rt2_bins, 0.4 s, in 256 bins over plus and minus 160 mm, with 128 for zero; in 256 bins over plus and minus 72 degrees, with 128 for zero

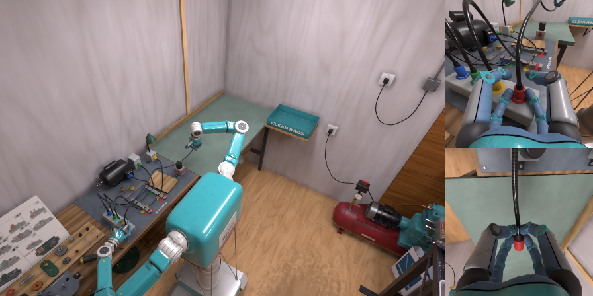R 378 -422 1060, 23 -20 -95, 62 -73 30, 14, tips 0 -10 122, 9 0 121, 0 18 124, -17 0 124. L 413 224 941, 33 -92 -21, -61 -38 70, 34, tips 0 24 123, 24 0 123, 0 -23 122, -23 0 123. Base. Camera -421 681 2226, 35 -67 -65, -87 -49 4

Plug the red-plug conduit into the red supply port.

0 128 127 130 128 128 128 255 128 128 128 128 128 128 128 128 128 128 128 128 127 131 130 128 128 128 179 128 128 128 128 128 128 128 128 128 127 128 128 128 128 128
